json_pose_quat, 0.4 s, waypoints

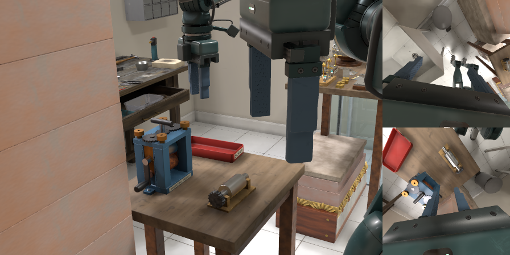R 448 -236 276, 0 2 -100, -35 94 2, 38. L 455 382 414, 0 0 -100, 0 -100 0, 110. Base. Camera 577 769 561, -10 -93 -35, -99 12 -4
{"right": {"position": [0.448, -0.236, 0.276], "rotation": [0.003, -0.175, 0.984, 0.009], "gripper": 0.038}, "left": {"position": [0.455, 0.382, 0.414], "rotation": [0.000, -1.000, 0.000, 0.000], "gripper": 0.110}, "base": [0.000, 0.000, 0.000]}

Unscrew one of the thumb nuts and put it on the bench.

{"right": {"position": [0.461, -0.288, 0.247], "rotation": [0.001, 0.274, 0.962, 0.005]}}
